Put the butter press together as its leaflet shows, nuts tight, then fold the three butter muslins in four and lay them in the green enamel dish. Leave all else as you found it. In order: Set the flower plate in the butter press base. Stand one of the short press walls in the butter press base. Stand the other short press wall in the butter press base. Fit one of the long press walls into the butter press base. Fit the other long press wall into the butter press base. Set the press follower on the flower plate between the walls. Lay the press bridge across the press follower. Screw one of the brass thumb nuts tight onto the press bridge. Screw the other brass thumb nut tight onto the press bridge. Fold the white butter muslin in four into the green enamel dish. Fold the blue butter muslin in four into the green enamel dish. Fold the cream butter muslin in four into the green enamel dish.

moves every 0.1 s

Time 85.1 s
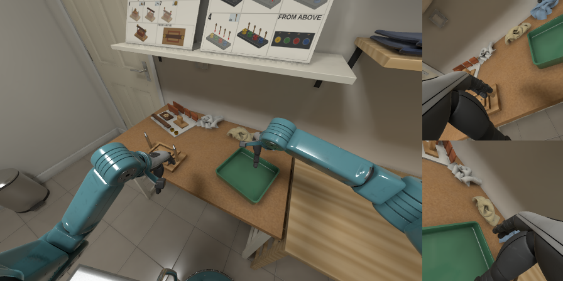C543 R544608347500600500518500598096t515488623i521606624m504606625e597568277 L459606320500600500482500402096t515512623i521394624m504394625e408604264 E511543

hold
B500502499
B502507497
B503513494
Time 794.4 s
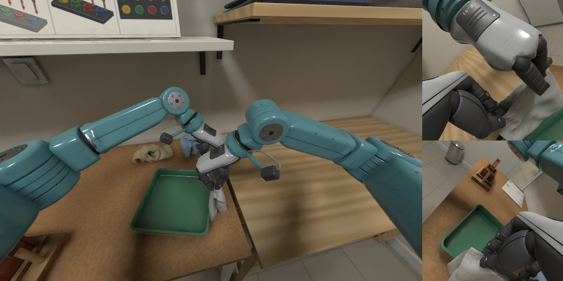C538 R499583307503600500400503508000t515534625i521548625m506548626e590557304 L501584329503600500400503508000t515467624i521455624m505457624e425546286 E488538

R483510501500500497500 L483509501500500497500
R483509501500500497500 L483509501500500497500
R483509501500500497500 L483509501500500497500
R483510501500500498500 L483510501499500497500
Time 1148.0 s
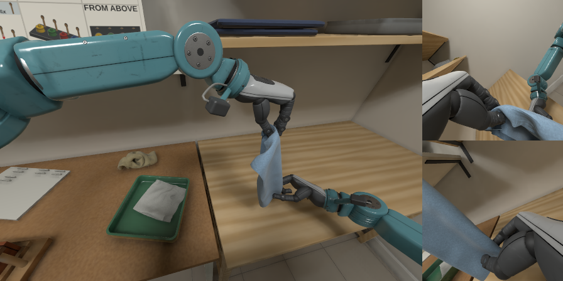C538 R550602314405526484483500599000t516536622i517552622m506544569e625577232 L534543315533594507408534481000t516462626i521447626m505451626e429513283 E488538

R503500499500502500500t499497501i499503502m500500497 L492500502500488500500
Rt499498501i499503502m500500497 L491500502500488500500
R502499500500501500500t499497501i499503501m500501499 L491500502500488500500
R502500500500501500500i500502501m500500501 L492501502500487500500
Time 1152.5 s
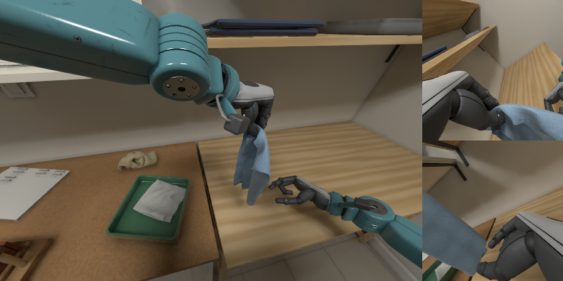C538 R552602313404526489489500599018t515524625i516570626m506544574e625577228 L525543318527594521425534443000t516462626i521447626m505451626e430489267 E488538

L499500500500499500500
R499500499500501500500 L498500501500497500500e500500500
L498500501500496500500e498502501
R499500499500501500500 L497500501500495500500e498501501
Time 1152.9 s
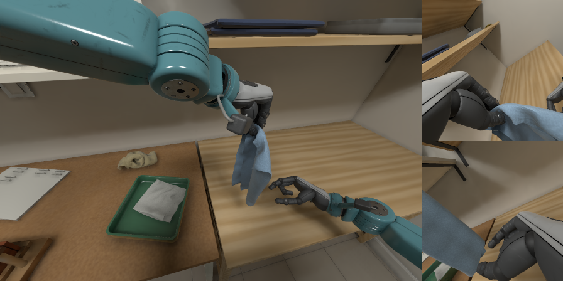C538 R552602313404526490490500599018t515524625i516570626m506544574e625577228 L525543319526594522427534440000t516462626i521447626m505451626e429488267 E488538

R498499499500502500500 L496501502500494500500e498500500
R497499498 L495500502500493500500e499500500
R497500498500502500500 L495500502500492500500e498502501
R497500498500502501500 L494500503500491500500e499500500
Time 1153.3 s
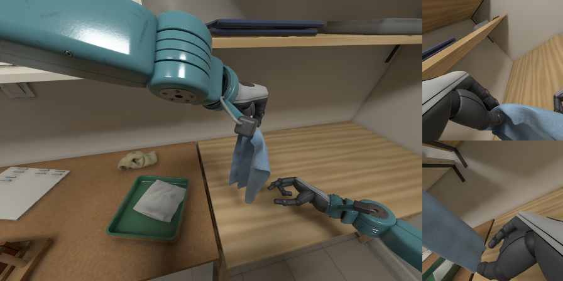C538 R550602312404526493493500600018t515524625i516570626m506544574e624577226 L522544320523594525434534433000t516462626i521447626m505451626e429489267 E488538

R496500498500503501500 L493501503500489500500
R496499497500503500500 L493500502500488500500
R496500497500503500500 L494500502500488500500
R495500498500503500500 L493500503500488500500
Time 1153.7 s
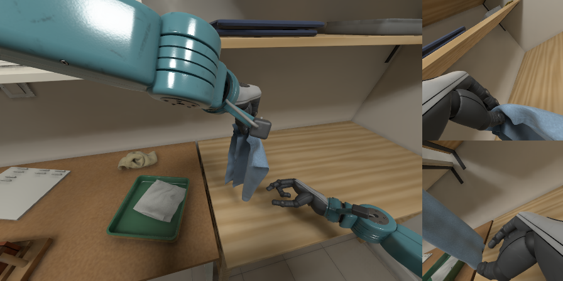C538 R549602311403525497497500600018t515524625i516570626m506544574e624577224 L519544321519594528447534422000t517462626i521447626m505451626e430488266 E488538

R494500498500503500500 L493500504500487500500e505499500
R494499498500503500500 L493500503500487500500e504503503
R494500498500504500500 L494501503500488500500e505502502
R494500497500504501500 L494501503500488500500
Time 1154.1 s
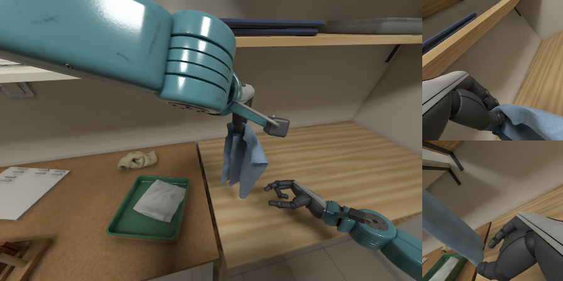C538 R546602311403525502502500600018t515524625i516570626m506544574e624576223 L516544322514594531462534414000t517462626i521447626m505451626e432487266 E488538

R494500497500503501500 L494500503501487500500
R493499497501503500500 L494500503501487501500
R493500498501503500500 L494500504500487501500e509500502
R493500498500503500500 L495501503500487500500e507505506
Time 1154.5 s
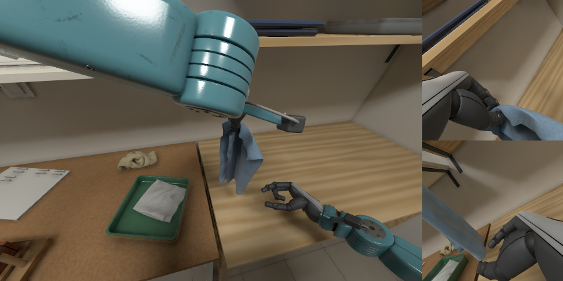C538 R543602310403524507507500600018t515524625i516570626m506544574e624576222 L513544324507594534479534408000t517462626i521447626m505451626e436487266 E488538

R493500498500503500500 L495501503500487500500e508504505
R493500498500503500500 L495501503500488500500e509504505
R493500498500503501500 L496500502500488500500e508507507
R492500497500503501500 L496501502500487500500e508510509
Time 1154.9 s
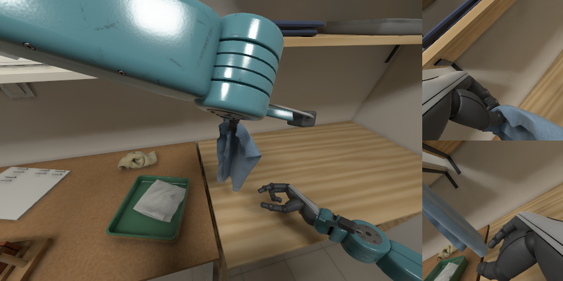C538 R540602309404524511511500599018t515524625i516570626m506544574e624576223 L511544325501594534497534406000t517462625i521447626m505451626e439489268 E488538

R492500498500504500500 L496501503500487500500e509511510
R491500498500504500500 L496500503500487500500e509511510
R491500498500504500500 L496500503500488500500e510511509
R491500499500504500500 L496501503500488500500e510512509
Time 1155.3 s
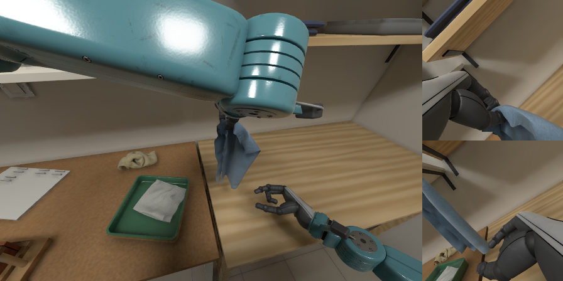C538 R536602308404524517517500598018t515524625i516570626m506544574e625575225 L509544326495594534514534407000t517462625i521447626m505451626e443494272 E488538

R490500499500503500500 L496501503500487500500e511513509
R490500499500503500500 L496500503500487500500e512513509
R490500499500504501500 L497500503500488501500e512513508
R489500499500504501500 L497500502500488500500
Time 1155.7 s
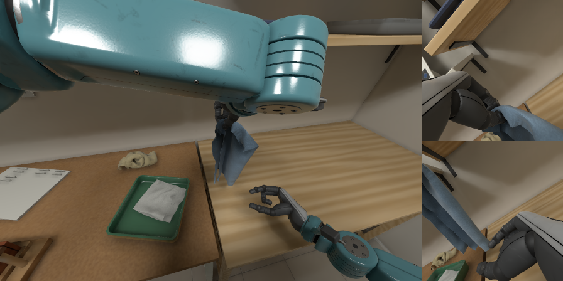C538 R532602308405523522523500597018t515524625i516570626m506544574e626575229 L507545327489594532531534411000t517462625i521447626m505451626e448499276 E488538

R489500500500504500500 L497501502500487500500
R489500500500504500500 L497501503501487500500
R489500500500504500500 L497500503501487500500
R488500500500503500500 L497500503500488500500
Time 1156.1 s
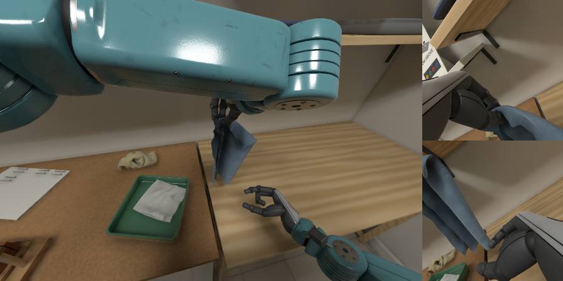C538 R527602308407523528528500596018t515524625i516570626m506544574e624579233 L506545328483594530548534419000t517462625i521447626m505451626e454501276 E488538

R488500500500503500500 L497500502500488500500
R488500500500503500500 L498501502500488500500
R489500500500503500500 L498500502500489500500
R490500500500503500500 L498500502500490500500
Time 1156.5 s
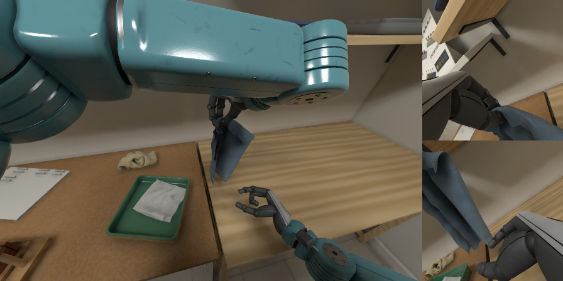C538 R522602309408523532533500594018t515524625i516570626m506544574e621584235 L504545329478594526561534428000t517462625i521447626m505451626e460503276 E488538

R491500500500503500500 L498500502500492500500
R492500500 L499501502500493501500
R493500500500501500500 L499500501500493501500
R494500500500502501500 L499500501500494500500
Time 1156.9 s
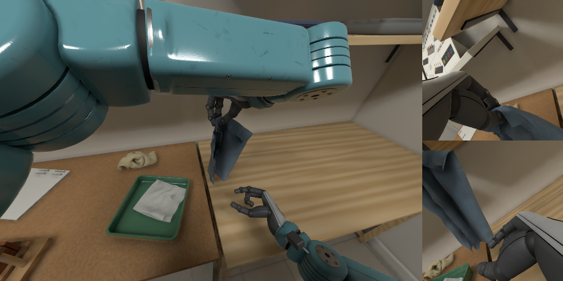C538 R519602309409523535536500593018t515524625i516570626m506544574e617589235 L504545330475594524568534435000t517462625i521447626m505452626e465505276 E488538

R496500500 L498500500500496499500e502506503
R497500500500501500500 L498501500e500507505
R498500500 L499500501501499500500e500503502
hold
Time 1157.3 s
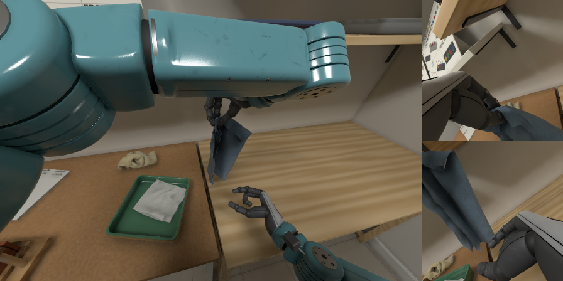C538 R518602309410522536537500593018t515524625i516570626m506544574e615591235 L503545330475594523570534437000t517462625i521447626m505452626e465507277 E488538

hold
hold
hold
hold
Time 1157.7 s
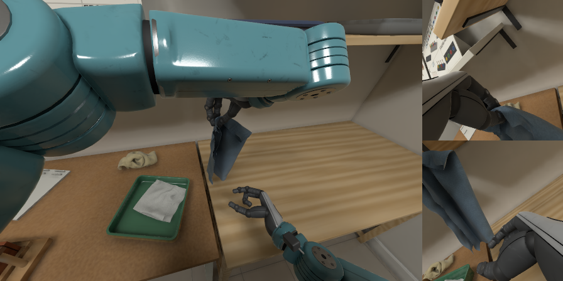C538 R518602309409522536537500593018t515524625i516570626m506544574e615591235 L503545330475594523570534437000t517462625i521447626m505452626e465507277 E488538

hold
hold
hold
R499500500500502500500t500505499i500497499
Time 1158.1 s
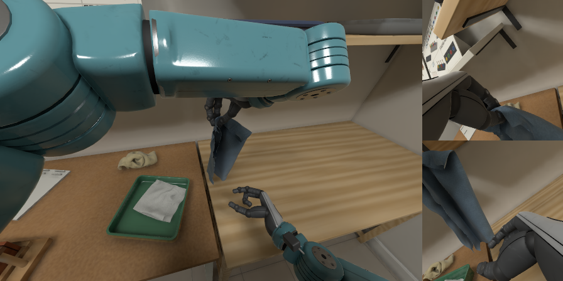C538 R518602309410523536537500593018t515524625i516570626m506544574e615591235 L503545330475594523570534437000t517462625i521447626m505452626e465507277 E488538

R497501501500504500500t501512498i501490498m500500498
R495501501501506501500t500504499i500497499m499500500
R493502502501507501500t501510498i501491498m500500499
R491502503500509501500t500496501i499502501m500500501
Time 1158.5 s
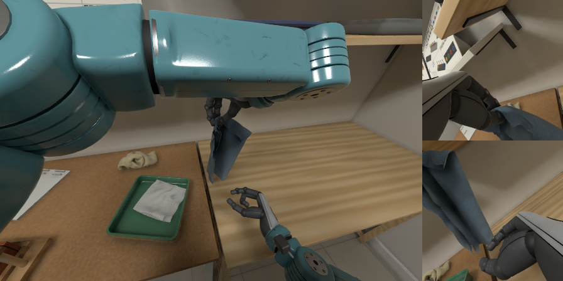C538 R516602310413521545546500589004t516533623i516561624m506543573e610597232 L503545330475594523570534437000t517462625i521447626m505452626e465507277 E488538

R489502504500511501500t500503500i500497500m501500500
R489502505501512501500t499494501i499504501m500500501
R489502507501512501500
R489502508501511501500
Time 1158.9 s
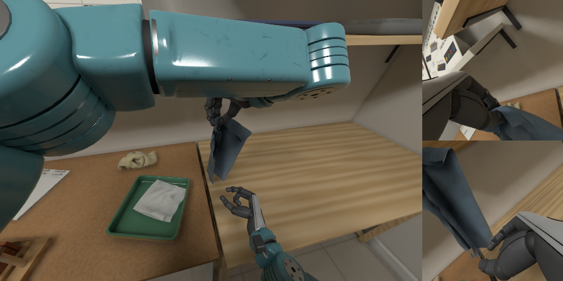C538 R511603313422519559561500580010t515529624i516564625m506544574e595607227 L503545330475594523570534437000t517462625i521447626m505452626e465507277 E488538

R489502508501511501500
R489502508501512501500
R489502509500511501500
R488502510500508501500
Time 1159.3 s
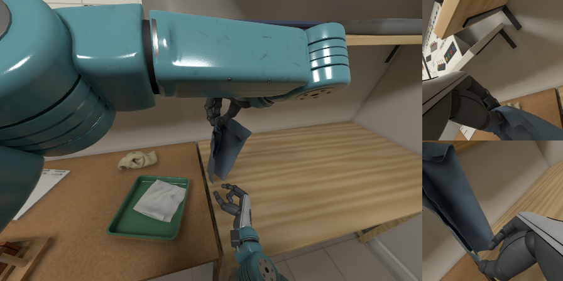C538 R507604317432518571572500569012t515528624i515565625m506544574e580613225 L503545330475594523570534437000t517462625i521447626m505452626e465507277 E488538

R489501511500506500500
R489502513500503500500e485506515
R489502515e494505524
R490502515e495504522
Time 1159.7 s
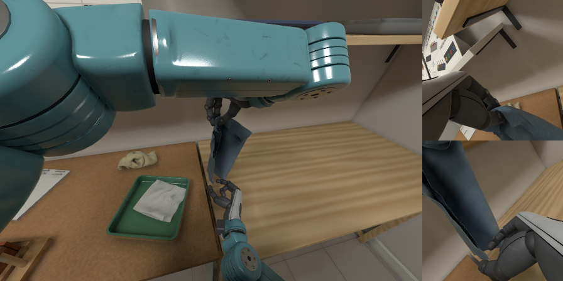C538 R502604323435517574575500566012t515528624i515565625m506544574e572615231 L503545330475594523570534437000t517462625i521447626m505452626e465507277 E488538

R492501513e493502515 L500500500
R493501510e495501512
R495500507e498501512
Re500501508
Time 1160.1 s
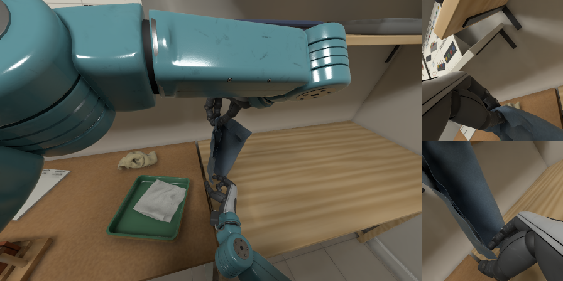C538 R500605327435517574575500566012t515528624i515565625m506544574e570616237 L503545330475594523570534437000t517462625i521447626m505452626e465507277 E488538

R500500501
hold
hold
hold
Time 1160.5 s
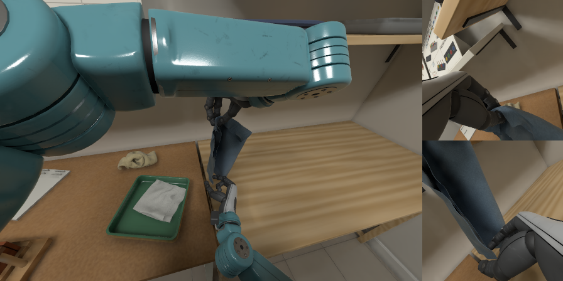C538 R500605327435517574575500566012t515528624i515565625m506544574e570616238 L503545330475594523570534437000t517462625i521447626m505452626e465507277 E488538

hold
Ri499501500
Rt500505500i500497500
hold
Ri500496500
Rt500504500i500496500
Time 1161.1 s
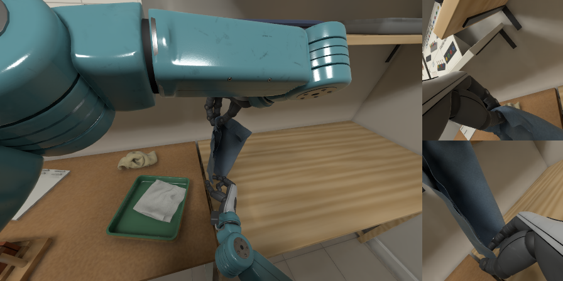C538 R500605327435517574575500566006t515532624i515562625m506544574e570616238 L503545330475594523570534437000t517462625i521447626m505452626e465507277 E488538

Rt500503500
Rt500503500i500496500
Rt500504500i500496500
Ri500496500
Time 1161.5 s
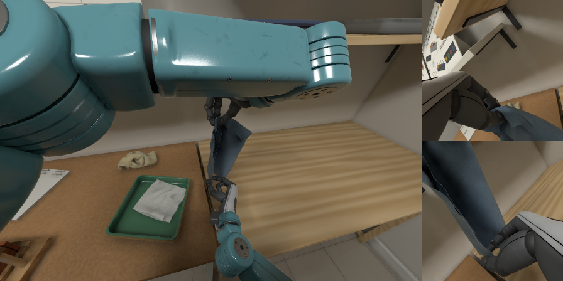C538 R500605327435517574575500566000t515536624i516558625m506544574e570616238 L503545330475594523570534437000t517462625i521447626m505452626e465507277 E488538

Rt500504500i501496500
Rt500504500i501496500
Rt500504500i501496500
Rt500504500i500496500
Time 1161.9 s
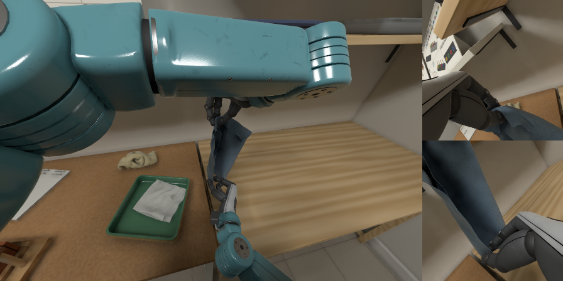C538 R500605327435517574575500566000t515539625i517554626m506544574e570616238 L503545330475594523570534437000t517462625i521447626m505452626e465507277 E488538

Rt500505500i500495499
Rt500506499i501494498
Rt500507499i501493498
Rt501509497i502490497
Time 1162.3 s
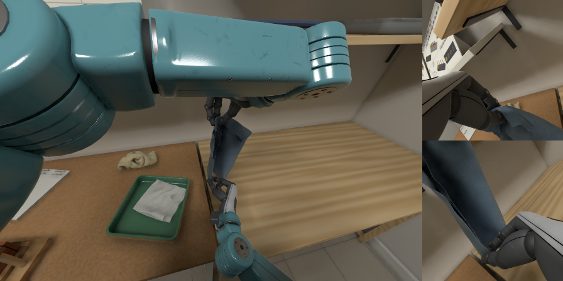C538 R500605327435517574575500566000t515540625i516554626m506544574e570616238 L503545330475594523570534437000t517462625i521447626m505452626e465507277 E488538

Rt502520491i504479491m500500497
Rt504531485i506468484
Rt504533484i507468483m500500497
Rm500500497
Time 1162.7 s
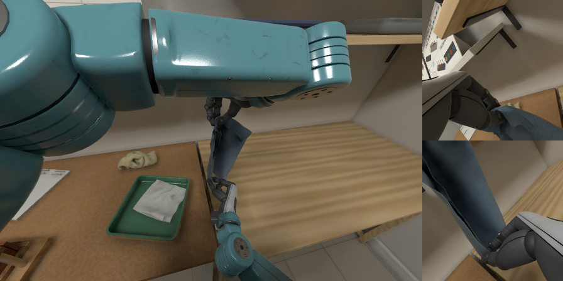C538 R500605327435517574575500566000t515540625i516552626m506544571e570616238 L503545330475594523570534437000t517462625i521447626m505452626e465507277 E488538

Rm500500497
Rm500500497
Rm500500497
Rm500500497
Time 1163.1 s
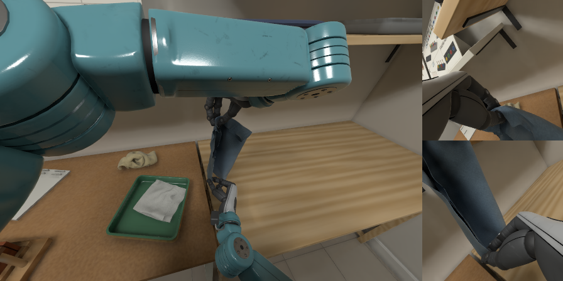C538 R500605327435517574575500566000t515540625i516552626m506544568e570616238 L503545330475594523570534437000t517462625i521447626m505452626e465507277 E488538

Rm500500497
Rm500500497
hold
Rm500501498
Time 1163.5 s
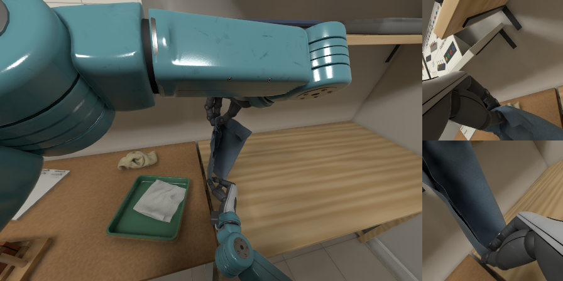C538 R500605327435517574575500566000t515540625i516552626m506544564e570616238 L503545330475594523570534437000t517462625i521447626m505452626e465507277 E488538

hold
hold
R501500501500499500500 L500500500499501500500
R503500502500497500500 L500500499499502500500
R505499503500496499500 L500501499500503500500
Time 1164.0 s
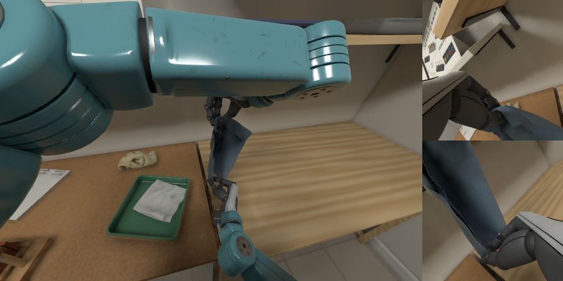C538 R500605327433518572573500568000t515540625i516552626m506545563e572616238 L503545329475594523569534436000t517462625i521447626m505452626e464507277 E488538

R507500503500495499500 L499501498500504500500
R508500504499494499500 L497501498500505500500
R509499504499493499500 L496501498500506500500
R511499505499492499500 L497502497500507500500
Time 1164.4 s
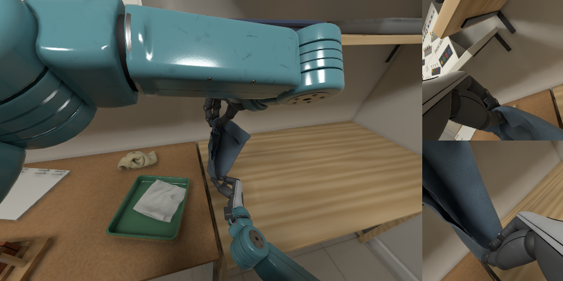C538 R504604329427519565567499575000t515540625i516552626m506545563e580614241 L502545329477594525563534430000t517462625i521447626m505452626e460506277 E488538

R512498505499490499500 L497502497500508500500
R514498506499489499500 L496503497499508500500
R516498507499488499500 L495504496499509500500
R517498507499488498500 L495504495500510500500
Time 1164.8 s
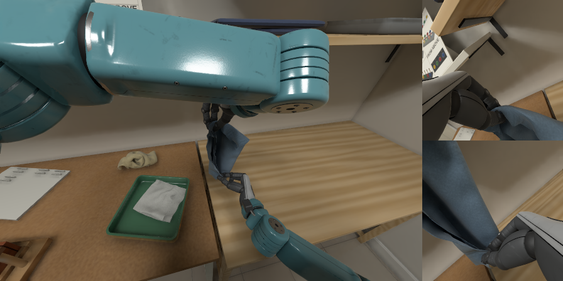C538 R510604331417522552553500585000t515540625i516552626m506545563e594608247 L500547327480594528554534423000t517462625i521447626m505452626e453504278 E488538

R518497506499487498500 L496504496500511500500
R518496507499487498500 L496505496499511500500
R518496507499486498500 L497505496499511500500e481497500
R519495507499486498500e534460517 L497506495500511499500
